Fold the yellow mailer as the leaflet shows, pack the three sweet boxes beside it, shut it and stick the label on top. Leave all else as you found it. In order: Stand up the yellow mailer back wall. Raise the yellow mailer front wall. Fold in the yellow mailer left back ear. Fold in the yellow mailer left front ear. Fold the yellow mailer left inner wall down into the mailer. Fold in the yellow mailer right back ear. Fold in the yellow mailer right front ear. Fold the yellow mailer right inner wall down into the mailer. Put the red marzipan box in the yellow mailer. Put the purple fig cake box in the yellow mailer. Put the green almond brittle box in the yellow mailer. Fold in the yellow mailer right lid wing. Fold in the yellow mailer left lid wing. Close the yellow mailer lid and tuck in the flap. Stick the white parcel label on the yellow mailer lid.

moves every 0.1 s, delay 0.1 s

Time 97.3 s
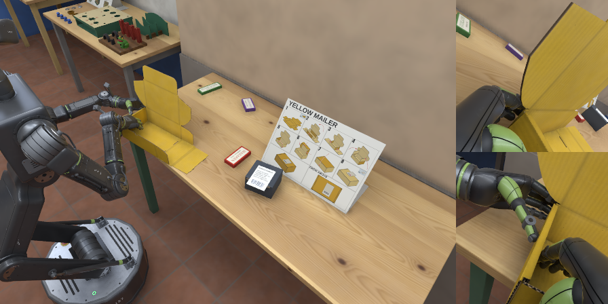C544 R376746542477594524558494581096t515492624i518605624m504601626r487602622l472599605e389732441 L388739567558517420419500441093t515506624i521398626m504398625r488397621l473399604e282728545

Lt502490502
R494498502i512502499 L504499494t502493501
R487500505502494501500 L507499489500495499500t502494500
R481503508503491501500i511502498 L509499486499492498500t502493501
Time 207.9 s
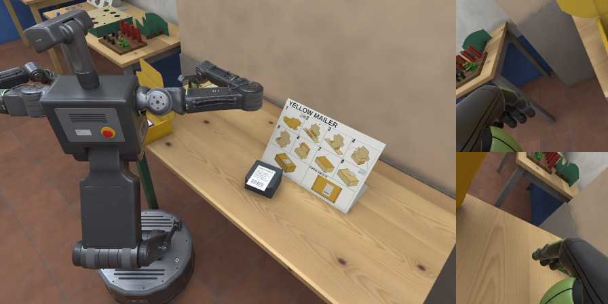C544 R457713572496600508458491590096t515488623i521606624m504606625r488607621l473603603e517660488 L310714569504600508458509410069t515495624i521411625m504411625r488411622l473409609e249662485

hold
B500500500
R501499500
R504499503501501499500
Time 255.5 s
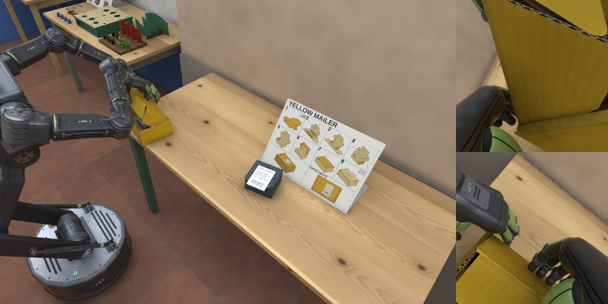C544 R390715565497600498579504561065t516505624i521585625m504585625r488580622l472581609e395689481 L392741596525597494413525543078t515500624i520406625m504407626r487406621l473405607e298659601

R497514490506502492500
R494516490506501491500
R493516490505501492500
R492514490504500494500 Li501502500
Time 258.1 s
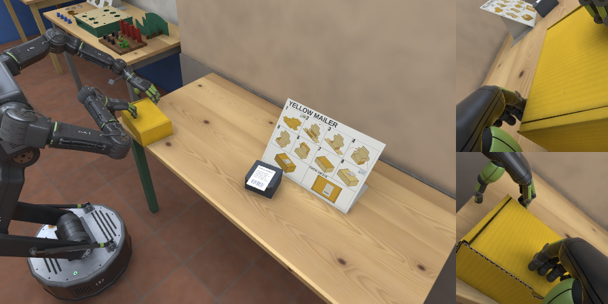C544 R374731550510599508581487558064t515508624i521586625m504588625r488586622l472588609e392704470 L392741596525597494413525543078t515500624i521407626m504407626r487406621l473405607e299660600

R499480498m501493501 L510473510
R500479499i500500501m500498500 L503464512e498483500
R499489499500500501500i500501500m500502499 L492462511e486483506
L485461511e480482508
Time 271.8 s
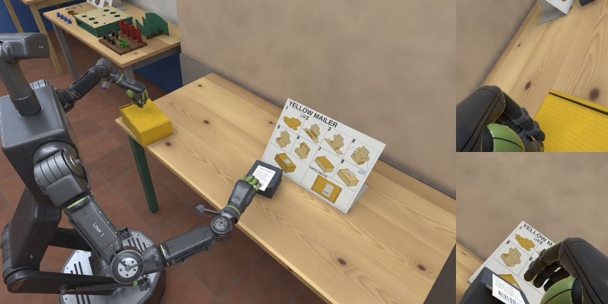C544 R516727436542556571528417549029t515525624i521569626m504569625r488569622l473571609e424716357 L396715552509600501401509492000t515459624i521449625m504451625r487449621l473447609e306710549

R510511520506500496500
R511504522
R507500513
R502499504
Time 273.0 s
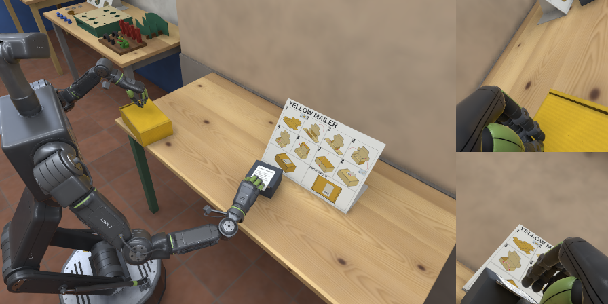C544 R521733445545547576524412540013t515532624i521559626m504561625r488562622l473563609e426723373 L396715552509600501401509492000t515459624i521449625m504451625r487449621l473447609e306710549

Rt500504500i500493499m500495500r500495500l500495500
Rt500505500m500495500r500495500l500495500
Rt499505500m500494500r500495500l500495500
Rt499505500i499500500r500495500l500495500
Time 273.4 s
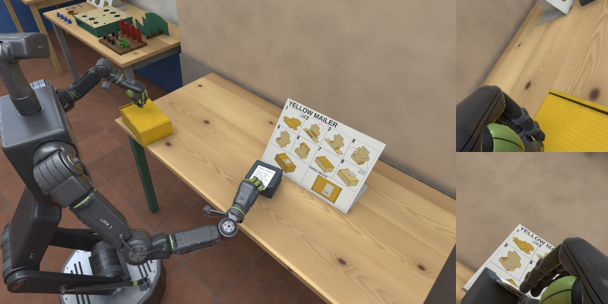C544 R521733445545547576524412540002t516536625i521551625m504555626r488556622l473557609e426723373 L396715552509600501401509492000t515459624i521449625m504451625r487449621l473447609e306710549

Rt500504498i500497499m500500499r500493500l500494500
Rt501509496i499494497m500500498l500495500
Rt502513494i500491496m500498497
Ri499492497m500498499r500497498
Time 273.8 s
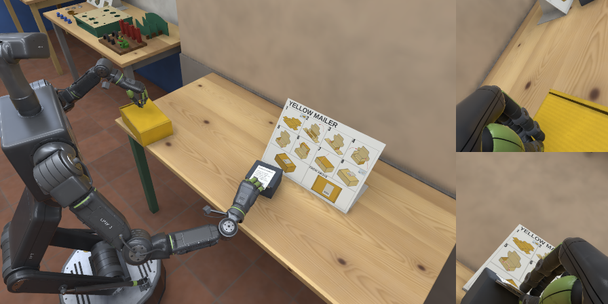C544 R521733445545547576524412540000t515538624i521551625m504552624r487549623l472550610e426723373 L396715552509600500401509492000t515459624i521449625m504451625r487449621l473447609e306710549

Rr500496498
hold
Rr501497499
hold
hold
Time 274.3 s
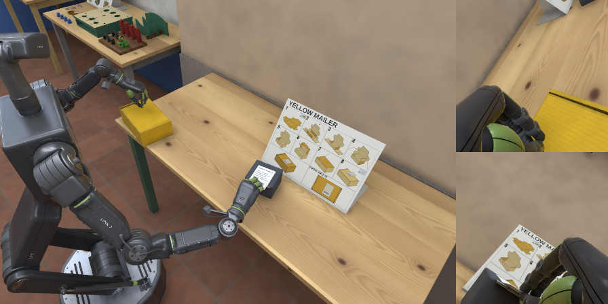C544 R521733445545547576524412540000t515538624i520550625m504551624r487549622l473549609e426723374 L396715552509600501401509492000t515459624i521449625m504451625r487449621l473447609e306710549

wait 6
R499489499
R499479499
R499471499
R498465500e504489481
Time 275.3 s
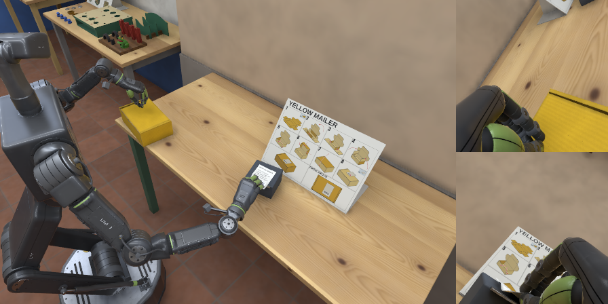C544 R521729445545547576524412540000t515540623i520550625m504551624r488547622l473549609e426722372 L396715552509600500401509492000t515459624i521449625m504451625r487449621l473447609e306710549

R491460499t502505499i500494498
R484459499
R487473500
R494490500t501502500i500497499m500501501
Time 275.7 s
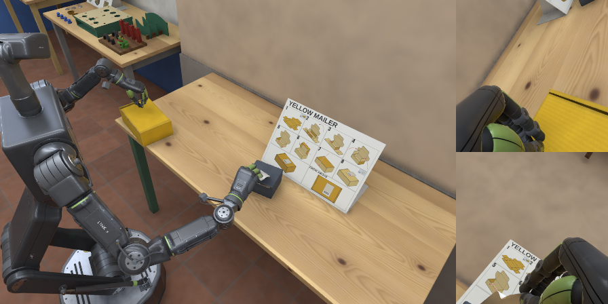C544 R518713445545547576524412540000t515540623i521550625m504551624r488547621l473549609e427717362 L396715552509600501401509492000t515459624i521449625m504451625r487449621l473447609e306711549

R499499500500500500500
Rt501503499
hold
B498506501
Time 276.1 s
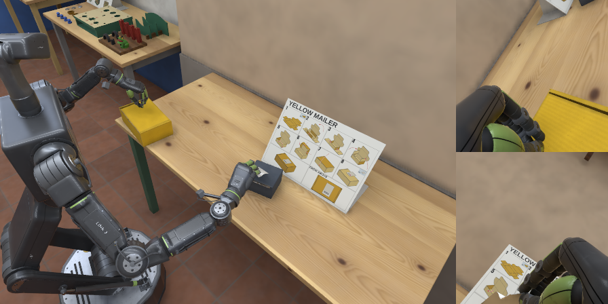C544 R516710445545547576524412540000t515539624i521550625m504552625r488547621l473549609e427716360 L396715552509600501401509492000t515459624i521449625m504451625r487449621l473447609e306711549

B494516504
B490528507
B487538510
B484547512
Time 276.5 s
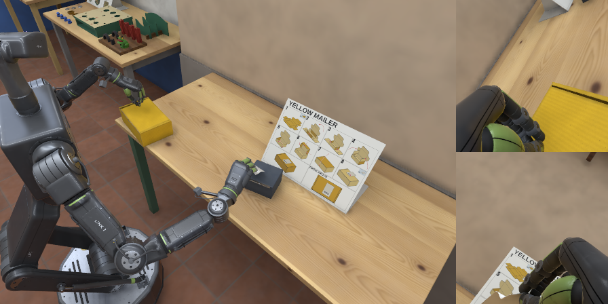C544 R512711450544547577524412540000t515539624i521550625m504552625r488547621l473549609e422716365 L390715556508600501401508491000t515459624i521449625m504451625r487449621l473447609e299711553

Ri499496498 B481554514
B480557515
B479559516
Rt502503499 B479559516
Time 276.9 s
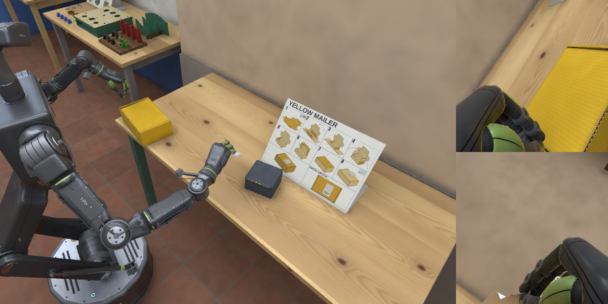C544 R492710474541547578522412542000t515539624i521550625m504552625r488547621l473549609e407716385 L366715575509600501401509487000t515459624i521449625m504451625r487449621l473447609e276711567

B479558515
B481553514
B484546512
B487537510
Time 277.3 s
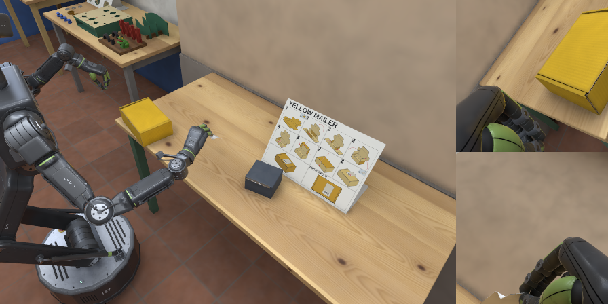C544 R469710499537547580520412543000t515539624i521550625m504552625r488547621l473549609e389716405 L339715593509600501402509482000t515459624i521449625m504451625r487449621l473447609e250711581

B490527507
B494516504
hold
hold
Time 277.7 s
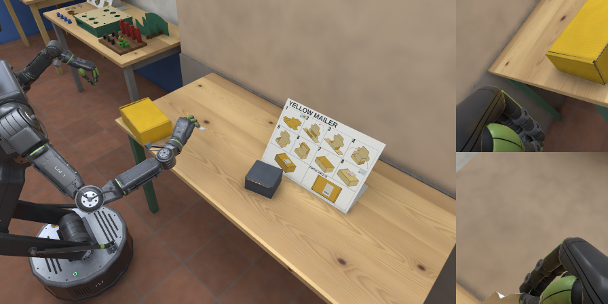C544 R457710510536547581519412543000t515539624i521550625m504552625r488547621l473549609e380716415 L325715602509600501402509480000t515459624i521449625m504451625r487449621l473447609e237711588

hold
hold
hold
hold
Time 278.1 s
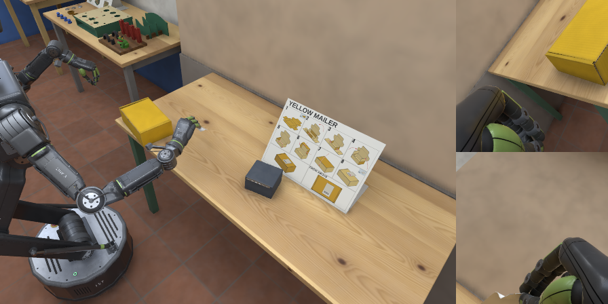C544 R459711509535547581519412543000t515539624i521550625m504552625r488547621l473549609e380716415 L326715601508600502402509480000t515459624i521449625m504451625r487449621l473447609e237711588

hold
hold
R481490510500504500500 L522499492499506499500
R462481522500508500500 L543500485498512498500
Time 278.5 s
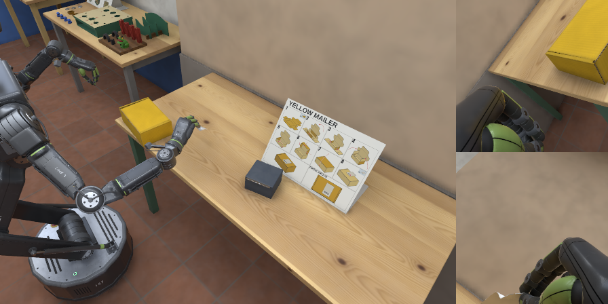C544 R458710510536547581519412543000t515539624i521550625m504552625r488547621l473549609e380716415 L326715601509600502402509480000t515459624i521449625m504451625r487449621l473447609e237711588

R454478527500510500500 L550500484498513498500e550505511
R454477527501510499500t502505499i500495499e516470481 L551499484498513498500e553507506
R455479525501510499500t502506498i500495498m500499499e519474494 L551499483498514498500e552505503
R455484524501510500500t502508498i500494497e516488508 L551500483498514498500e551502500
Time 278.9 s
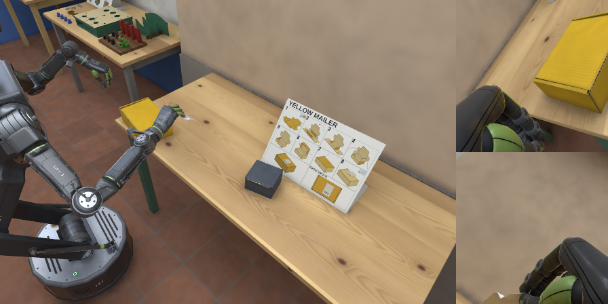C544 R441702521546547575524412540000t515539624i521550625m504552625r488547621l473549609e382708406 L346716595511599496401510498000t515459624i521449625m504451625r487449621l473447609e256712592

R453491525500509500500t502509497i499493497e509506522 L550499483498514497500e550500497
R452496527500509500500t502510497m500499500e501522534 L551499483498514497500
R453503527500510500500i499491497e491534543 L551500483498513498500
R453510527500510500500t502510496r500499499 L551500483498513498500
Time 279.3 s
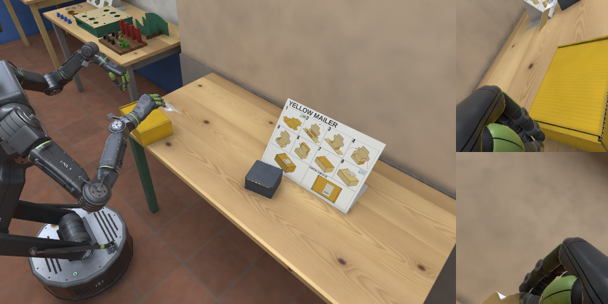C544 R421698532557547568530412536000t515540624i521550625m504551624r488547621l473549609e386710414 L369717588512599490403513518000t515459624i521449625m504451625r487449621l473447609e279712592

R454515527500510500500t502508497m500499499r500499500 L550499483498514497500
R455517526500510500500t502507498i498493497 L547499484498513497500
R455518526500510500500t502506498m500499500 L528499489499508498500
R457516524500509499500 L509499495
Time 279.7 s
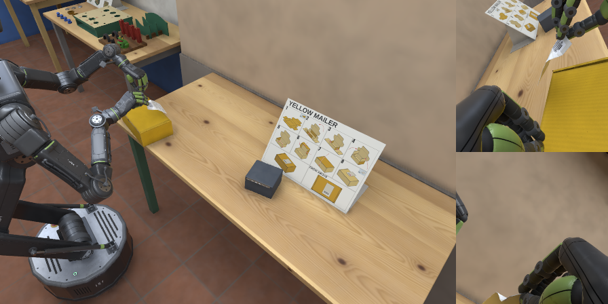C544 R399705545567547557536412530000t515540624i521549625m504551624r488546621l473549609e371730440 L393718580512598484409517538000t515459624i521449625m504451625r487449621l473447609e302706587

R473509515500505499500t503508498
R490503505t503507498
Rt503509497
Rt503507498
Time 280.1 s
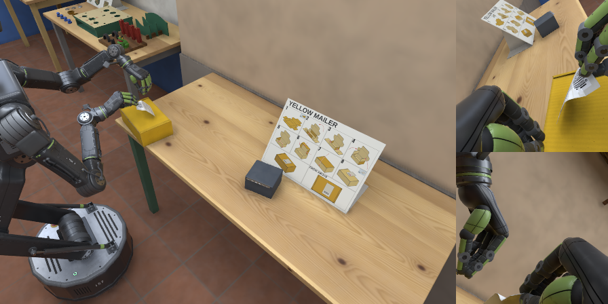C544 R389709551572547552537412528000t515540624i520550625m504550624r488546621l473549609e365733447 L393718580512598484410518539000t515459624i521449625m504451625r487449621l473447609e302706586

hold
hold
R499498499
hold
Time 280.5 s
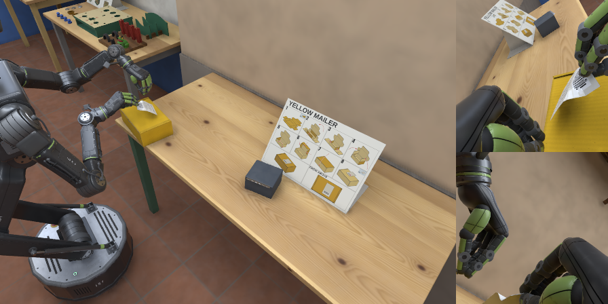C544 R390709550571547552538412528000t515540624i520550625m504550624r488546621l473549609e365733447 L394718580512598484410518539000t515459624i521449625m504451625r487449621l473447609e302706586

R500499498
hold
hold
hold
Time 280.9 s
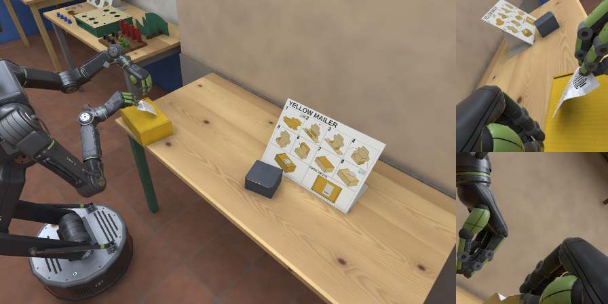C544 R390709550571547552538412528000t515540624i520550625m504550624r488546621l473549609e365733446 L394718580512598484410518539000t515459624i521449625m504451625r487449621l473447609e302706586

R502506500
R505514501 L501499497
R504518501 L509503486
R502519500 L518507474
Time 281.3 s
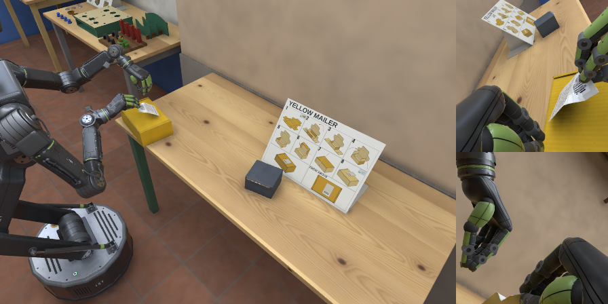C544 R391713551571547552538412528000t515540624i520550625m504550624r488546621l473549609e365733445 L394718579513598484410518539000t515459624i521449625m504451625r487449621l473447609e302706586

R498519497 L521510468
R494518494 L519512469499499500500e512502488
R493515495 L513520474e504503493
R494513497 L507526482
